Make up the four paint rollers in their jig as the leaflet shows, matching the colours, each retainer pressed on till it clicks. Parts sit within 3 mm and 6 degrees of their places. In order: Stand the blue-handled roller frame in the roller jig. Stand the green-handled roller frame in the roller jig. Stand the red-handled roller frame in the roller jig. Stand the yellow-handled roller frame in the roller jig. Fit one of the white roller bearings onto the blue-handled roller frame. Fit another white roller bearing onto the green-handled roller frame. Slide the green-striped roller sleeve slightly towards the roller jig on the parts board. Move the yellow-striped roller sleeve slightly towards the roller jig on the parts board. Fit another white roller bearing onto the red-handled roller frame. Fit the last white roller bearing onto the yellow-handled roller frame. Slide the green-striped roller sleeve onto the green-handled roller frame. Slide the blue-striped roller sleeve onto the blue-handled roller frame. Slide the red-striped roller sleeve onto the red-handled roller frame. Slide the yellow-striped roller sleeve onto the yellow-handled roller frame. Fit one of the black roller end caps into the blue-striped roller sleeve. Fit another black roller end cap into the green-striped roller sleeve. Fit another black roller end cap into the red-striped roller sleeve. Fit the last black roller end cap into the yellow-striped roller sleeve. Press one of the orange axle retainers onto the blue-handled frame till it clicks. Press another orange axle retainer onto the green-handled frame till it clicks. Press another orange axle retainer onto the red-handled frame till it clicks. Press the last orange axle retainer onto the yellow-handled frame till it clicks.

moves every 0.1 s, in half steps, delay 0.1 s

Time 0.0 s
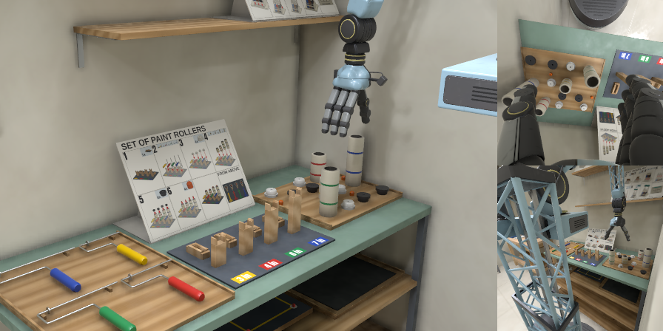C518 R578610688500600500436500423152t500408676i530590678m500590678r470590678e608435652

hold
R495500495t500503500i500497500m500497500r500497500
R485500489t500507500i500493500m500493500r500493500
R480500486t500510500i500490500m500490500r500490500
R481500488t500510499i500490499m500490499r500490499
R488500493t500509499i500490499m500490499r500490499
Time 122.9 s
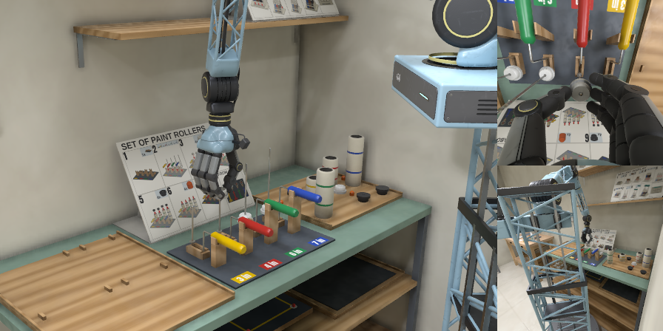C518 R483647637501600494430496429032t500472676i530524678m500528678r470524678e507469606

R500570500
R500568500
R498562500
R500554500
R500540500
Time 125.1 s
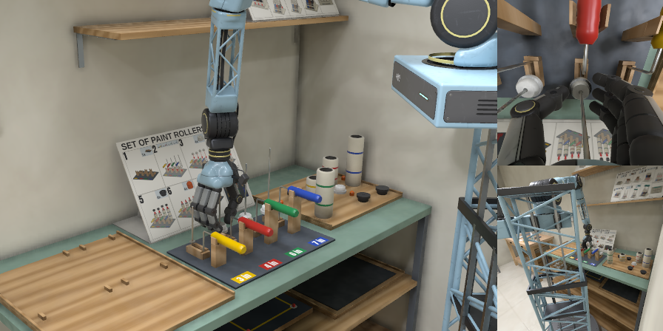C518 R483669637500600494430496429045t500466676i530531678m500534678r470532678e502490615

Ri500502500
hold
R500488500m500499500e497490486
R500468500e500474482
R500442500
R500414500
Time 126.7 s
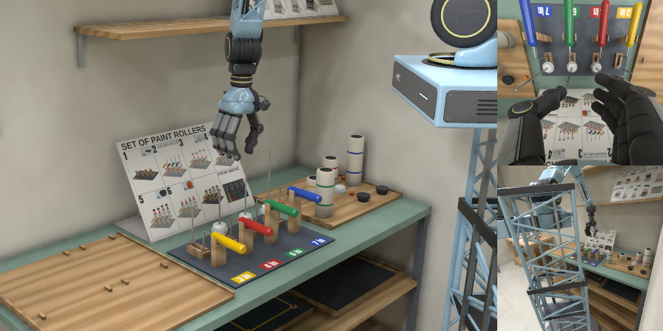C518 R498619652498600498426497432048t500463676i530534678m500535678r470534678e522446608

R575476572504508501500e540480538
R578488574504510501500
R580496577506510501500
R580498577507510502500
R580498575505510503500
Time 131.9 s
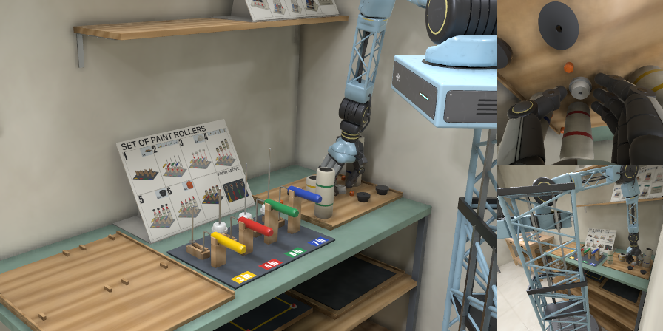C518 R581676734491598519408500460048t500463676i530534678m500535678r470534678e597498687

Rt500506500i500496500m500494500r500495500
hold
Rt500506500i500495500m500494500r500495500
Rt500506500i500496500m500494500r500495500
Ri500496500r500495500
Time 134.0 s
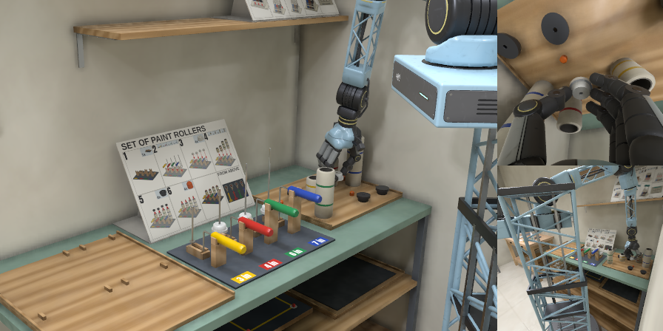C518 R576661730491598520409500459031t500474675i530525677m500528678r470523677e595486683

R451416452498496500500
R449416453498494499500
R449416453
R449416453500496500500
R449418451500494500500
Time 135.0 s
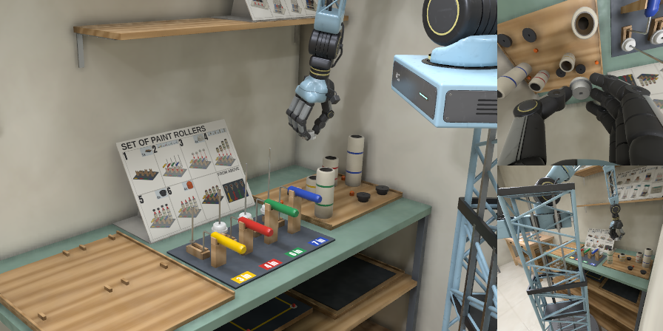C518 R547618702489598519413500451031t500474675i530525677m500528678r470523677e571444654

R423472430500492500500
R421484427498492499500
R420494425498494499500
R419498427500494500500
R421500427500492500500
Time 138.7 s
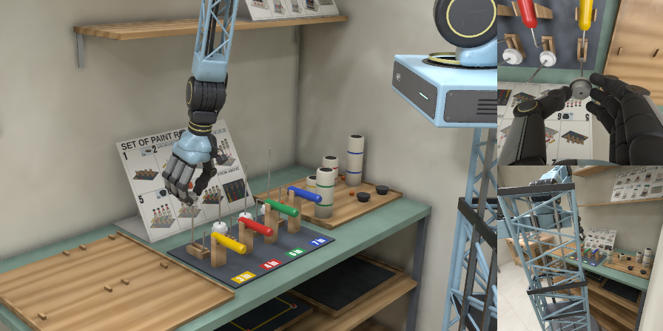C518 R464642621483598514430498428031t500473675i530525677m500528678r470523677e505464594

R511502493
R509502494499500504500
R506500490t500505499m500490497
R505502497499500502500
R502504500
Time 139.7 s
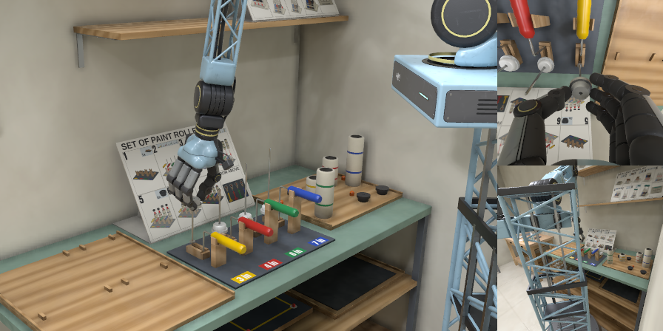C518 R467645619480597512430495428031t500473676i530525677m500527678r470523677e509465607

hold
hold
R500500500
hold
R500502500t500505499m500492498
R500514500t500504499m500493498
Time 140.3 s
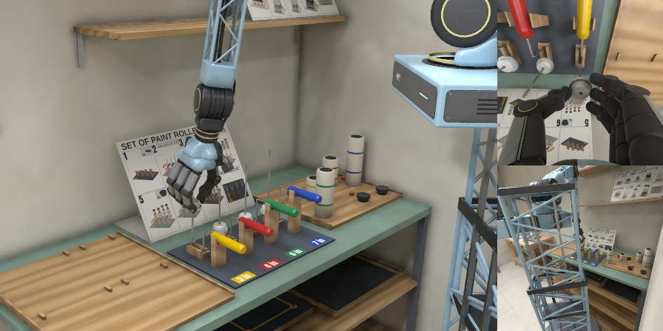C518 R466646619480597512430495428031t500473676i530525677m500527678r470523677e509467608

R500530500i500501500r500501500
R498546500
R496556501t500503499m500494498e491552531
R500560500m500494499e492558533
R500556500e493554531
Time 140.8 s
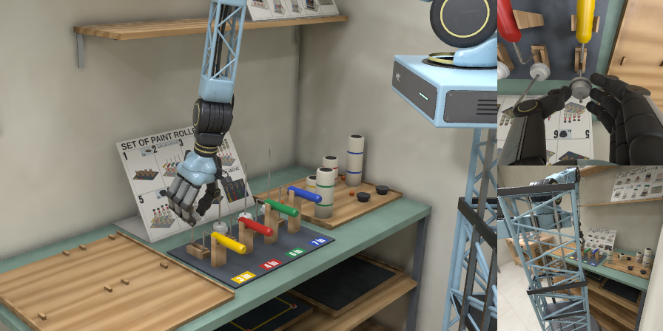C518 R466657619481597512430495429031t500472676i530526677m500527678r470524677e506475612

R498546500e494548524
R498538500e496540519
R500528500e497530513
R500520500e498520511
Re499512506
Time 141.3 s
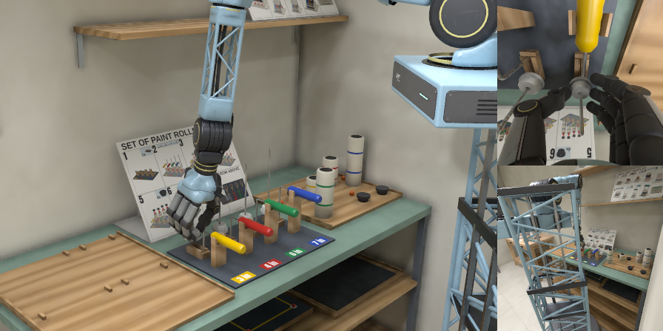C518 R466668619480597512430495428032t500472676i530526677m500527678r470524677e504488617

R500502500
hold
hold
Rt500502500m500495499
Rt500501500m500498500
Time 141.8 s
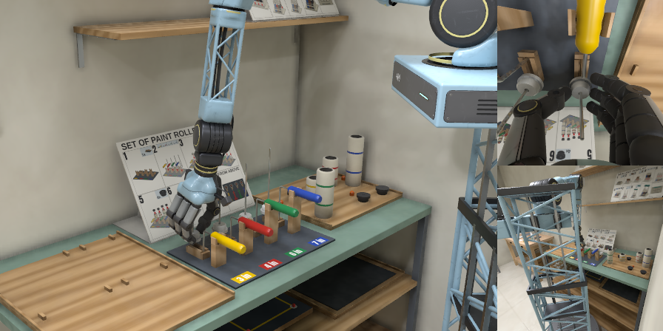C518 R466669619480597512430495428032t500472676i530526677m500527678r470524677e504488617

Rt500499500m500501500
Ri500501500r500501500
Rt500499500i500502500m500501500r500502500
Rt500499500i500502500m500501500
Rt500496500i500504500m500503500r500504500
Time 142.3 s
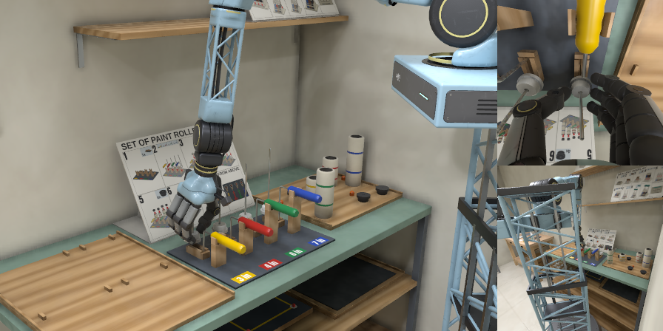C518 R466669619480597512430495428035t500471676i530527677m500529679r470526677e504488617

Rt500493500i500508501m500506500r500508501
Rt500490500i500511501m500509500r500511501
Rt500488500i500513501m500510500r500513501
Rt500488500i500512500m500511499r500512500
Ri500507500
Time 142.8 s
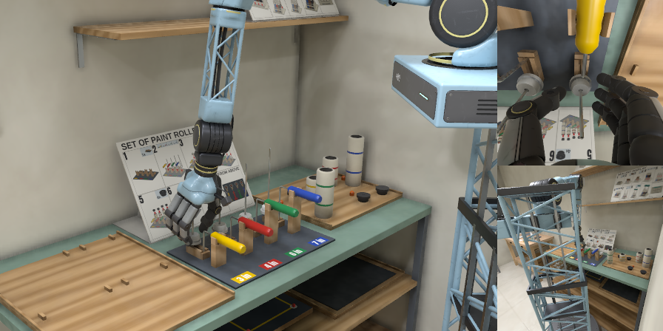C518 R466669619480597512430495428055t500460676i530540678m500539679r470538678e504488617

hold
Rr500502500
R500496500
R502478500
R502456500e507458486
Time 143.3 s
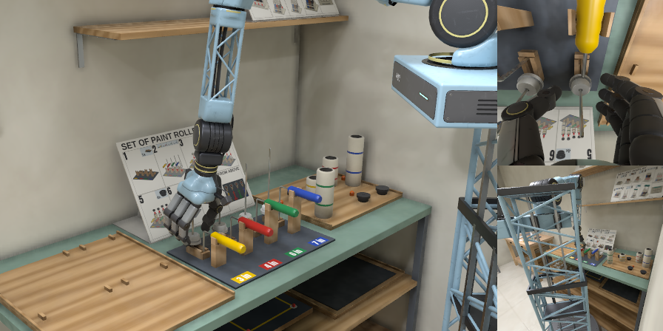C518 R466668619480597512430495428068t500454676i530544678m500545678r470544678e504488617

R502426500e512430472
R504404499e516408457
R512392505500500498500e526396453
R524396513
R541406525499500496500
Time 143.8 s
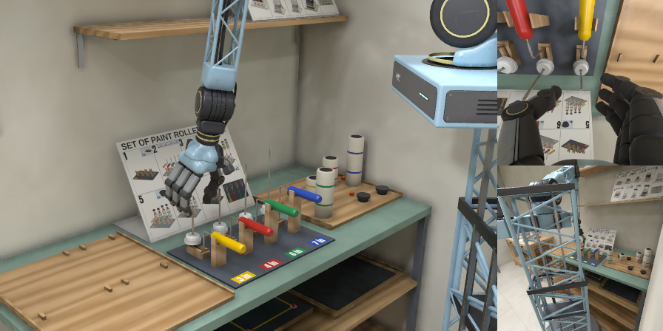C518 R468645620480597512431494428068t500454676i530544678m500545678r470544678e509468611

R561420541499500494500
R574434550497500495500
R583446554497500495500
R588460559496500493500
R590472558496500493500
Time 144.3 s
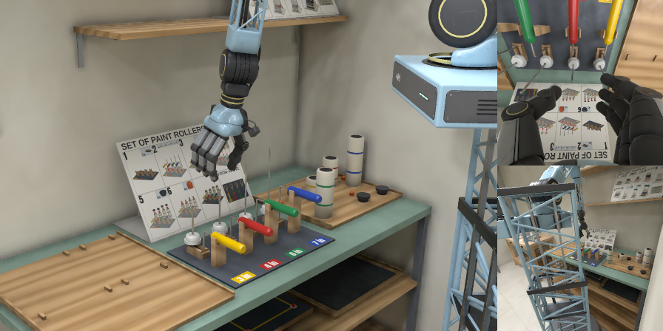C518 R486626631483598510431495428068t500454676i530544678m500545678r470544678e523447612

R593484560496500493500
R596494563496500493500
R594500566496500493500
R593500562496500493500
R593500560496500493500
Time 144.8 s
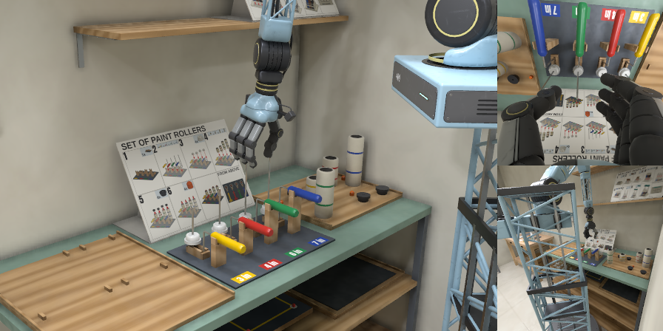C518 R513623650490599506431497428068t500454676i530544678m500545678r470544678e541441630

R595500559497502495500
R593502562497502495500
R593502562497500495500e542502539
R591506560496500493500e538506538
R593514562496500493500e541514543
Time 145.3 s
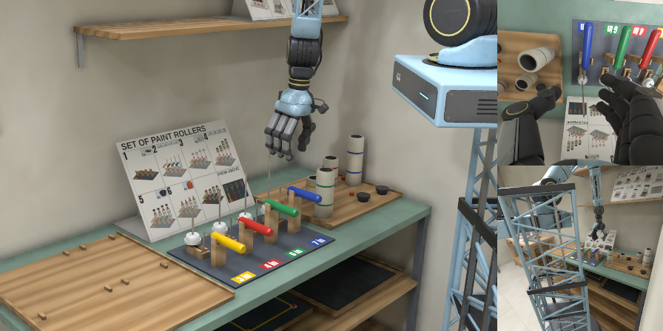C518 R535623664494600503431498428068t500454676i530544678m500545678r470544678e552441640

R593526562497500495500e539526550
R586536557497500495500e535534553
R570542545499500494500e531540552
R556544534499500496500e523542546
R537536524e514534534
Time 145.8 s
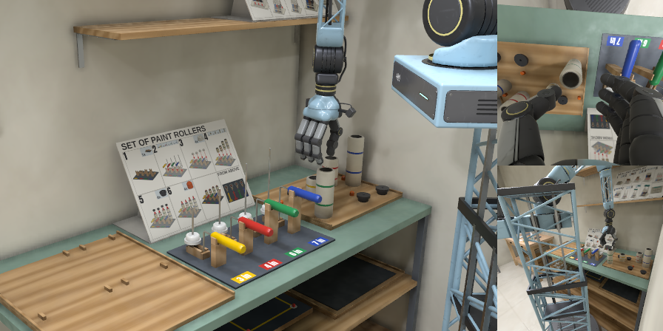C518 R558632679499600500431499428068t500454676i530544678m500545678r470544678e563449654

R522524513500500498500e507522521
R507510504
R500502500
hold
hold
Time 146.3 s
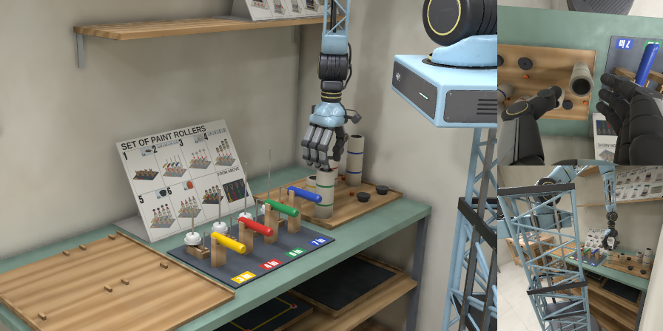C518 R561637682500600500431499428068t500454676i530544678m500545678r470544678e566454659

hold
R498514499
R493530498
R496540499
R498540500
R500532498
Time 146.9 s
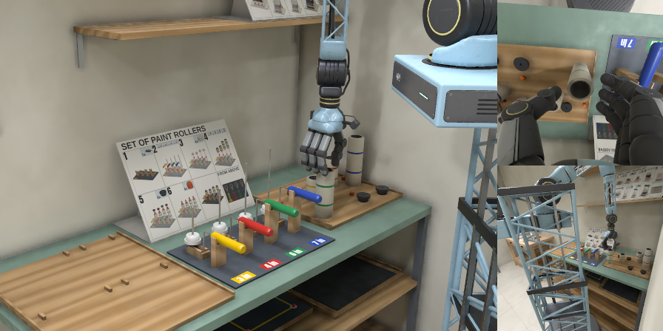C518 R561643682500600500431500428068t500454676i530544678m500545678r470544678e565461663

R500522500
R500510500
hold
hold
hold
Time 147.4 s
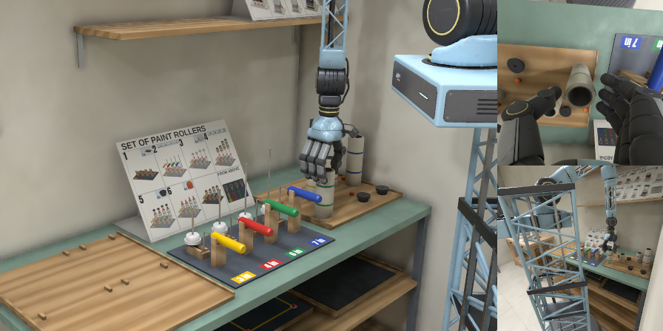C518 R561647682500600500431500428068t500454676i530544678m500545678r470544678e565463665

hold
Rt500504500i500497500m500497500r500497500
Rt500507500i500493500m500493500r500493500
Rt500510500i500490500m500490500r500490500
Rt500505500i500495500m500495500r500495500
Rt500505500i500495500m500495500r500495500
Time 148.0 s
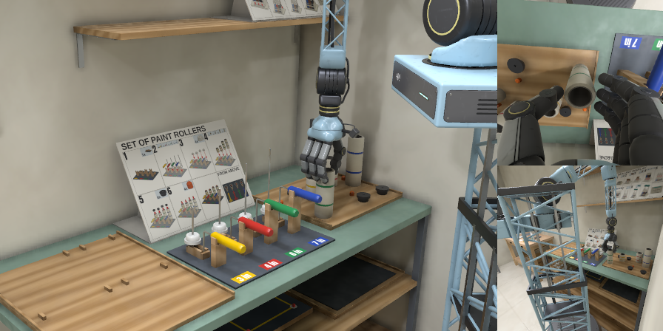C518 R561647682500600500431500428057t500459676i530539678m500539678r470539678e565463665

Rt500503499i500499500m500499500r500499500
Rt500508498i500497499m500496499r500497499
Rt500513497i500495499m500493499r500495499
hold
Ri500495499m500490498r500495499
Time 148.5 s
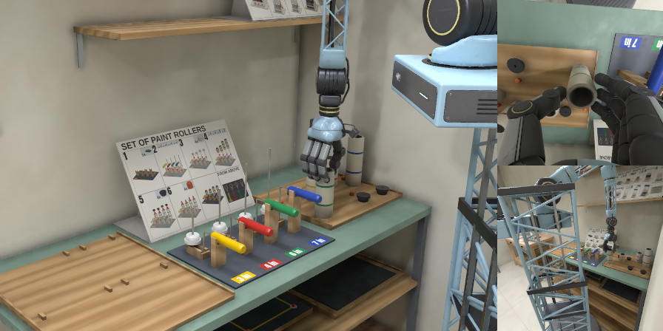C518 R561647682500600500431500428051t500465675i530532677m500539678r470532677e565463665

Rt500508499m500490499r500497500
Rt500505499i500499500m500490499r500499500
Rt500503500i500501501m500491499r500501501
R500490498t500501500i500502501m500492499r500503501
R500470498t500501500i500502501m500493499
R488444495i500502500m500494499
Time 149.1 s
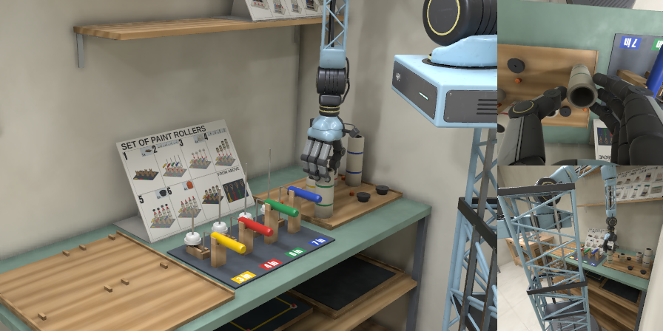C518 R561646682500600500431500428051t500465676i530530678m500539679r470530678e565463665

R475422490t500501500i500502500r500502500
R459408483500498500500m500495499
R449406477
R447408476500496498500e449428401
R447408476500496498500t500503499m500494499e453434398
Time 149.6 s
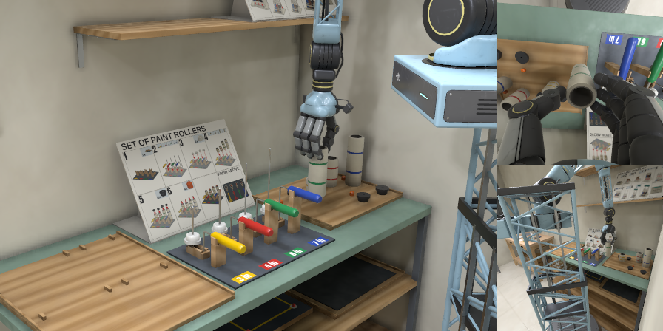C518 R551623677499600500432500427052t500463676i530532678m500539678r470533678e557441644

R441410475500496500500r500499500e461438400
R438414472
R431424469500496498500i500499500m500493499
R422434465498494499500t500504499
R412446462498494499500
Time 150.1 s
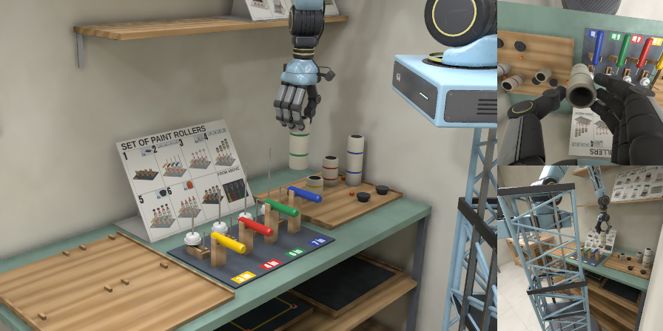C518 R537602671499600501434500425052t500463676i530532678m500538678r470532678e551429623

R408456461500494500500m500495499
R404470460500494500500
R403482458500494500500e458506444
R411500462500494500500
R427520468500496500500
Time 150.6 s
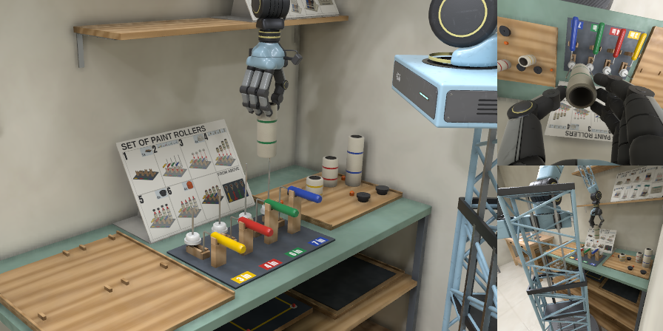C518 R512592660499600500438500421051t500463676i530532678m500538678r470532678e542425605

R454542480
R480560495
R496576501
R501584504
R501588504e470558546
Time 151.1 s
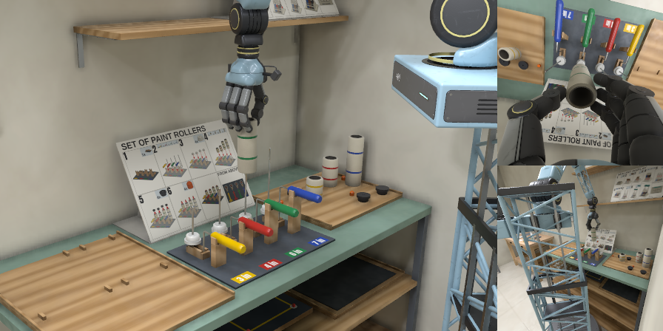C518 R501604655500600500440500420051t500464676i530532678m500538678r470532678e531435606

R500588502e470562546
R500586500e474560547
R500578502e480556546
R500562502
R502542500
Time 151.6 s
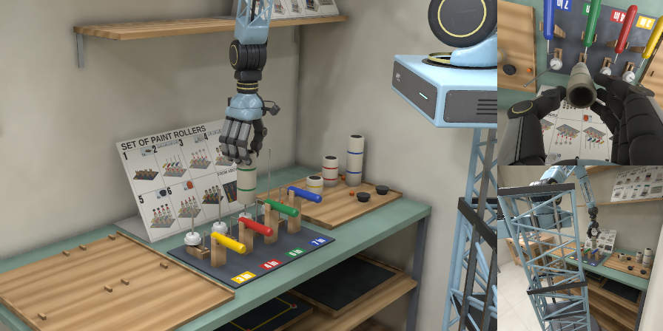C518 R501630656500600500440500420051t500464676i530532678m500538678r470532678e522454620

R502522500
hold
R500500500
hold
hold
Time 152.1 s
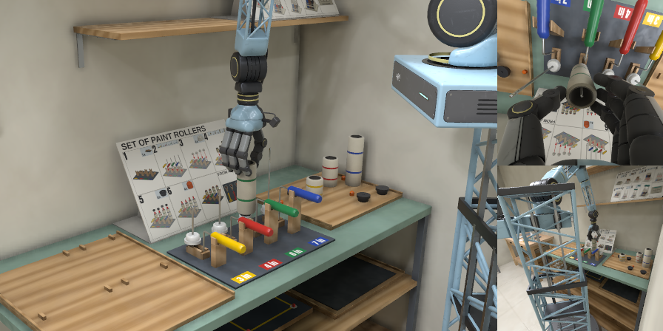C518 R501634656500600500440500420051t500464676i530532678m500538678r470532678e522456622

hold
R498502499500498500500
R498506499
R498510499499500502500
R500510498
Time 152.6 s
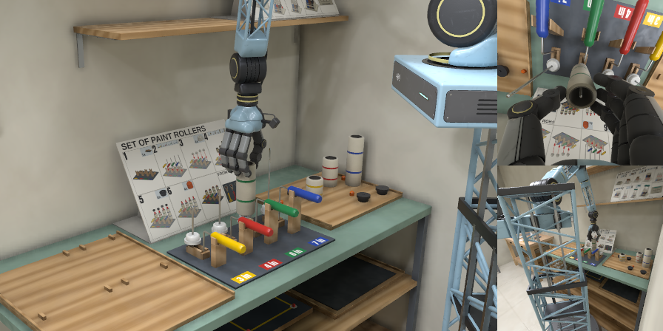C518 R500635655499600500440499420051t500464676i530532678m500538678r470532678e522457622

R500510500
R500510498
R500512498
R500512498
R500510500
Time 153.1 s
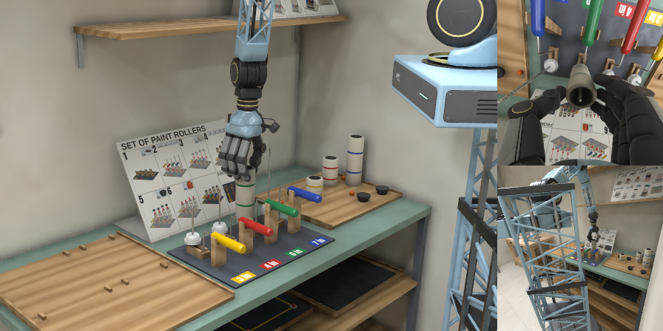C518 R500638655498600499440498420051t500464676i530532678m500538678r470532678e522459625

R500506500
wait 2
Rt500502500m500495499
Rt500501500m500498500
Rt500499500m500501500
Ri500501500r500501500
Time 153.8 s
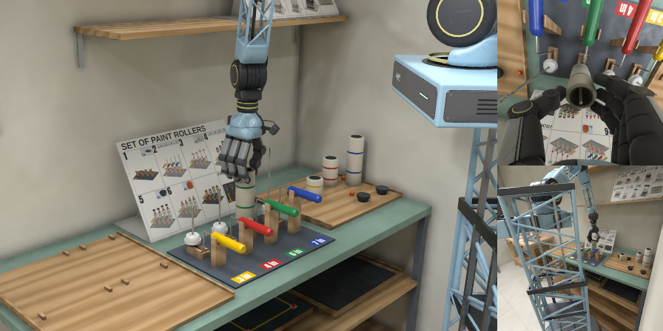C518 R500639655498600499440498420053t500463676i530532678m500539679r470532678e522460626

Rt500499500i500502500m500501500r500502500
Rt500499500m500501500
Rt500497500i500504500m500503500r500504500
Rt500494500i500508500m500506500r500508500
Rt500492500i500510500m500508500r500510500
Ri500508500m500505500
Rm500501500
hold
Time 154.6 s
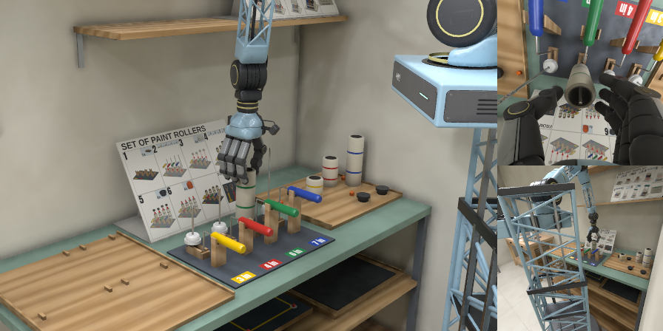C518 R500639655498600499440498420068t500456676i530542678m500547679r470542678e522460626

R500498500m500498499
R500482500
R502462500m500499500
R507438504500502500500
R513426511500504500500e517444461
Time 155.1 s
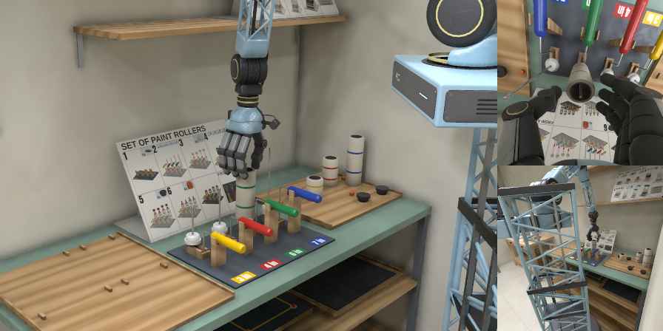C518 R501634655498600499440498420068t500454676i530544678m500545678r470544678e523457624

R530424532502512500500e528444471
R549430550504520499500
R565444566504526499500
R571462573504528499500
R572476577504530501500
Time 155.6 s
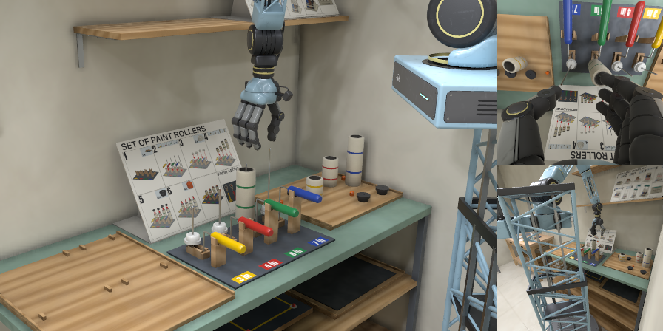C518 R514615670498600503426500433068t500454676i530544678m500545678r470544678e534442622

R577486578504530501500
R578494578504530501500
R578498578506530501500e526506539
R577500578506530501500e523510538
R574500577506530501500
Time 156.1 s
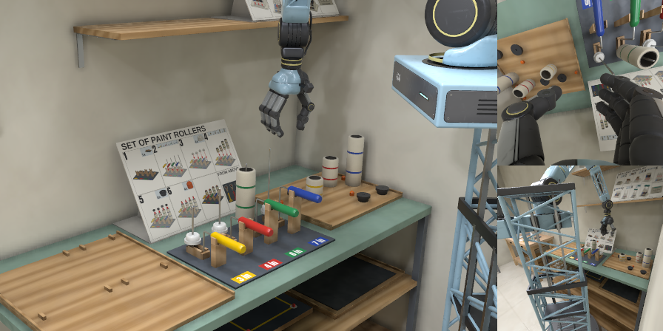C518 R533613689498600507411502454068t500454676i530544678m500545678r470544678e543441631

R578500578506530501500
R578498578504530501500
R577498578504530501500
R577500578506530501500
R575500579506530501500
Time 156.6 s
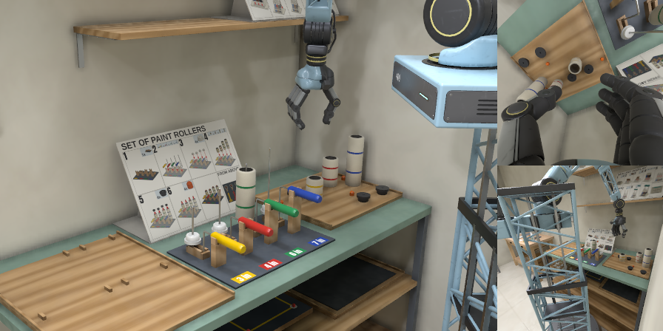C518 R554613711500599511402502481068t500454676i530544678m500545678r470544678e551445642

R577500578506530501500e517526535
R578502578506530501500
R576504576506530501500
R577512578506530501500
R574522577506528501500
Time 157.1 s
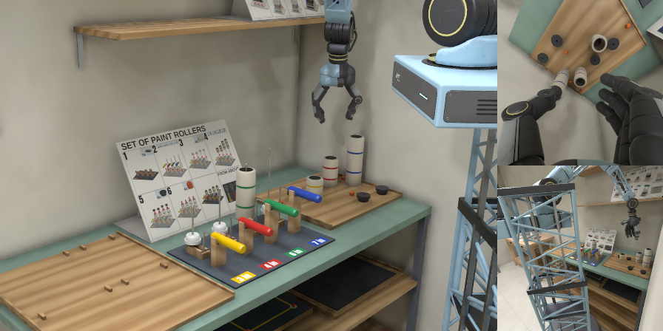C518 R574614732503599516400502510068t500454676i530544678m500545678r470544678e557452653

R571538571506528501500
R566548568506526501500e516566550
R555552557504522501500
R541550543504516501500
R529538528504512499500
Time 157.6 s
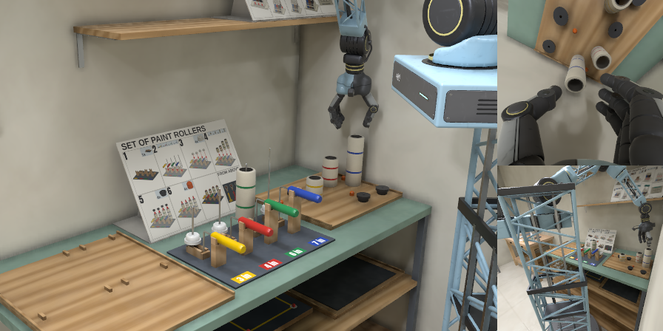C518 R591625750507598518406500533068t500454676i530544678m500545678r470544678e561468666

R516526517504506499500
R506512507
R502504500
hold
hold
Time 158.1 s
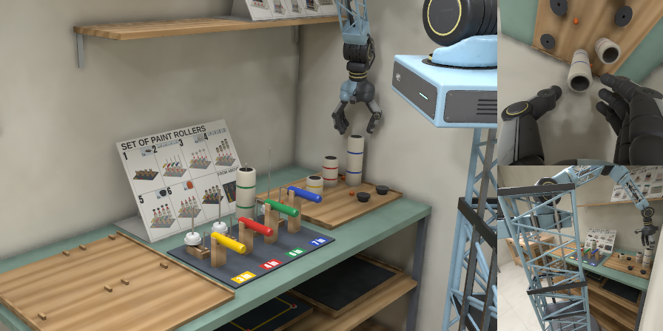C518 R595630754508598519407500536068t500454676i530544678m500545678r470544678e564475670

hold
R502514500500502500500
R503530497
R501540498
R500540500
R500534498
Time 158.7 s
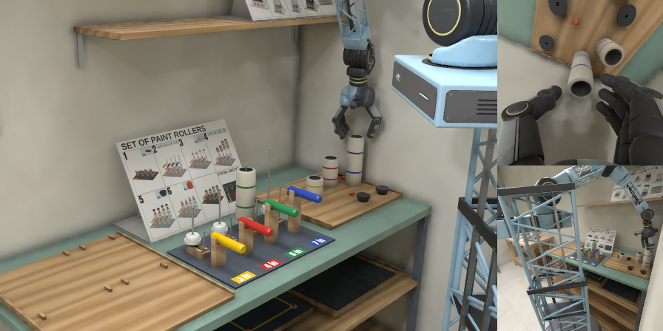C518 R595635753508598519407500537068t500454676i530544678m500545678r470544678e564478672

R500520500
R500508500
hold
hold
hold
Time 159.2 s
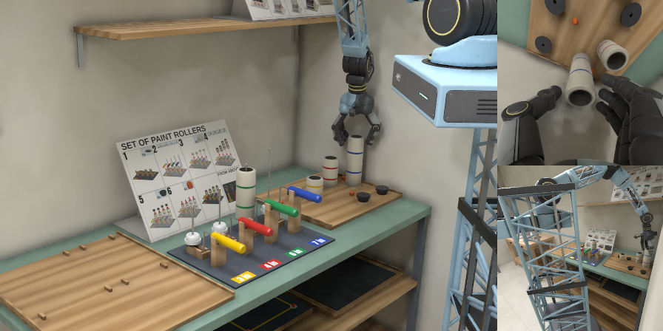C518 R595641753508598519407500537068t500454676i530544678m500545678r470544678e565482673

Rt500504500i500497500m500496500r500497500
Rt500507500i500493500m500493500r500493500
Rt500505500i500490500m500490500r500490500
Rt500505500i500495500m500495500r500495500
Rt500505500i500495500m500495500r500495500
Rt500502499i500499500m500499499r500499500
Rt500506498i500497499m500496499r500497499
